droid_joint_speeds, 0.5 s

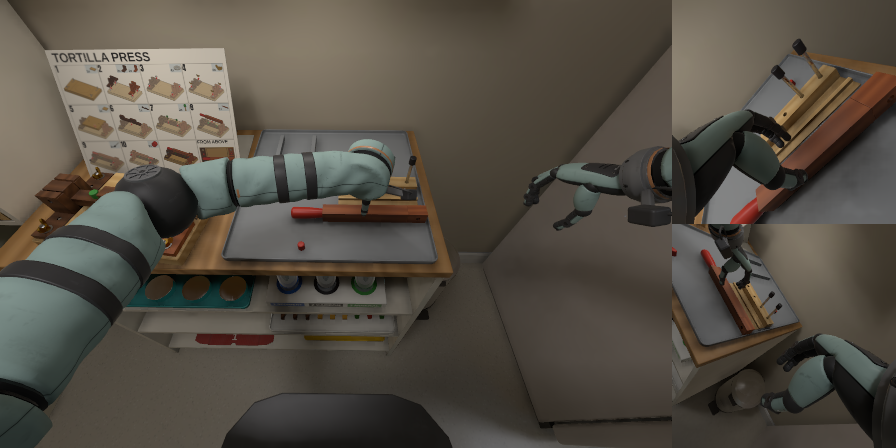R joints 38 110 -32 127 104 -49 36, 429 -339 176, 0 0 -100, 94 34 0, 42, tips 13 12 104, 20 67 106, 6 67 105. L joints 84 20 -73 82 71 -96 111, 554 -57 59, 0 0 -100, -100 1 0, 42, tips 13 -12 104, 20 -66 105, 5 -67 105. Torso joints 240. Base. Camera 141 -1 508, 61 1 -79, 1 -100 0

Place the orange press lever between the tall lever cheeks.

[0.00, 0.00, 0.00, 0.00, 0.00, 0.00, 0.00, 0.47, 0.000, 0.000, 0.000, 0.000, 0.000, 0.000, 0.000, 0.000, 0.000, -0.05, -0.02, -0.03, -0.03, -0.07, 0.06, -0.01, 0.47, 0.000, 0.000, 0.000, 0.000, 0.000, 0.000, 0.000, 0.000, 0.000, 0.000, 0.000, 0.000, 0.000]
